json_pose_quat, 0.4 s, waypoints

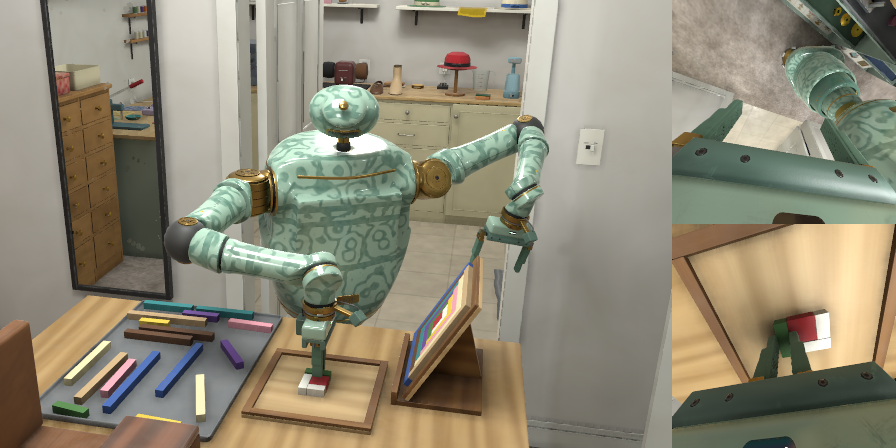R 503 -186 38, 0 0 -100, 87 -49 0, 16. L 259 361 111, -22 -15 -96, -21 -96 19, 110. Base. Camera 1736 -571 806, -89 30 -33, 31 95 2
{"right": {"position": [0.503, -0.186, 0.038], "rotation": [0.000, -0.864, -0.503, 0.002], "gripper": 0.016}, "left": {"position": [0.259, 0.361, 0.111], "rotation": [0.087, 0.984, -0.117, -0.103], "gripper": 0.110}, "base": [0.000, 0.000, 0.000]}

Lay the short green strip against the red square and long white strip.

{"right": {"position": [0.504, -0.186, 0.037], "gripper": 0.028}}
